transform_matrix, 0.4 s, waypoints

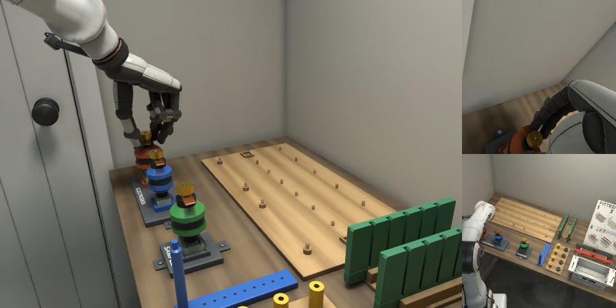R 566 50 969, 0 7 -100, 99 13 1, 31, tips 22 41 177, 33 93 178, 9 93 178, -14 57 94, -30 55 85. Camera 155 -610 1228, 65 66 -38, 69 -72 -5
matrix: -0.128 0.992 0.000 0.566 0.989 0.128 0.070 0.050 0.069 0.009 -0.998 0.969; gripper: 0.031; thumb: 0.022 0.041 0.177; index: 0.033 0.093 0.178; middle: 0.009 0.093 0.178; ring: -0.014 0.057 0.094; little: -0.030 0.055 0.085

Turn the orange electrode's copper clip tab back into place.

matrix: -0.231 0.973 0.001 0.567 0.971 0.231 0.069 0.051 0.067 0.017 -0.998 0.969; gripper: 0.025; thumb: 0.019 0.045 0.176; index: 0.033 0.090 0.177
